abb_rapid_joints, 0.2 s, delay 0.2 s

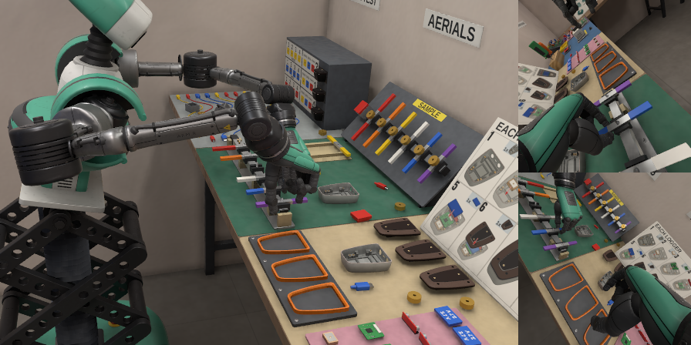R joints 78 116 -54 105 124 -68 -34, 397 -502 173, 0 0 -100, 91 42 0, 32, tips 15 14 125, 15 79 125, 7 44 74, -10 40 66, -21 39 59. L joints 103 -2 -87 70 99 -58 -19, 491 -222 59, 0 1 -100, -5 100 1, 2, tips 15 -34 124, 16 -57 125, 7 -45 63, -10 -43 56, -22 -42 51. Torso joints 158. Base. Camera 64 -1384 670, 27 86 -42, 96 -28 4
T_ROB_R: MoveAbsJ [78.2,115.7,-53.7,104.5,123.9,-67.9,-33.9], vmax, fine, tool0;
T_ROB_R: g_MoveTo 32.3;
T_ROB_R: Set_thumb [15.1,14.1,124.5];
T_ROB_R: Set_index [15.1,79.2,125.1];
T_ROB_R: Set_middle [6.6,43.6,74.3];
T_ROB_R: Set_ring [-9.8,40.4,65.8];
T_ROB_R: Set_little [-21.2,38.6,59.3];
T_ROB_L: MoveAbsJ [103.1,-1.8,-87.2,69.8,99.2,-57.7,-18.8], vmax, fine, tool0;
T_ROB_L: g_MoveTo 1.6;
T_ROB_L: Set_thumb [15.2,-34.3,124.0];
T_ROB_L: Set_index [15.9,-56.6,125.4];
T_ROB_L: Set_middle [6.9,-45.2,63.0];
T_ROB_L: Set_ring [-10.1,-43.4,55.5];
T_ROB_L: Set_little [-22.0,-42.2,50.7];
Set_torso [157.6];
Set_base [0.0,0.0,0.0];

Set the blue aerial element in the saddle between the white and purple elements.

T_ROB_R: g_MoveTo 32.0;
T_ROB_R: Set_thumb [15.5,14.8,124.2];
T_ROB_R: Set_index [15.2,78.9,125.5];
T_ROB_R: Set_middle [6.6,43.7,73.6];
T_ROB_R: Set_ring [-9.9,40.4,65.9];
T_ROB_R: Set_little [-20.8,38.7,58.7];
T_ROB_L: MoveAbsJ [104.3,-2.0,-86.1,69.6,99.7,-59.2,-18.3], vmax, fine, tool0;
T_ROB_L: g_MoveTo 6.4;
T_ROB_L: Set_thumb [15.8,-30.8,124.3];
T_ROB_L: Set_index [15.8,-60.3,125.7];
T_ROB_L: Set_middle [6.9,-45.2,62.9];
T_ROB_L: Set_ring [-10.3,-43.7,55.3];
T_ROB_L: Set_little [-21.3,-41.3,51.3];
Set_base [-0.1,-0.1,0.0];
